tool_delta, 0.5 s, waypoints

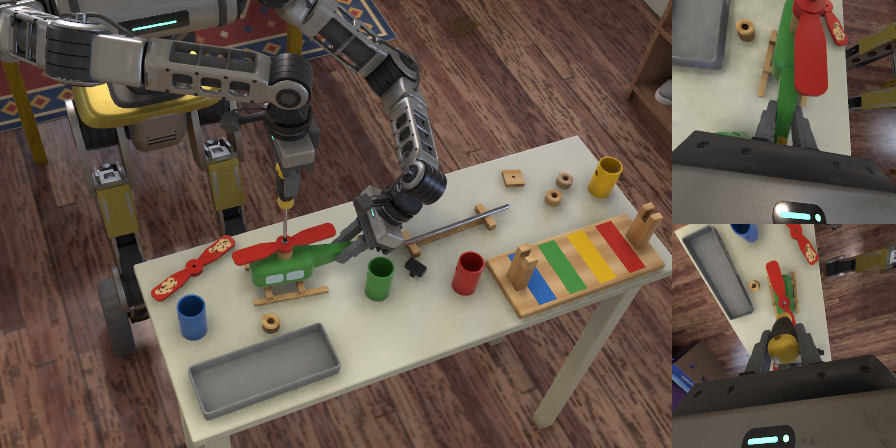R -11 1020 861, 0 100 0, -32 0 95, 33. L 91 1243 888, -62 77 -16, -25 0 97, 21. Base. Camera 1308, 5 79 61, 100 -7 0

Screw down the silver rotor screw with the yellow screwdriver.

R500500494500500445490 L500500500500500500479 B500500500
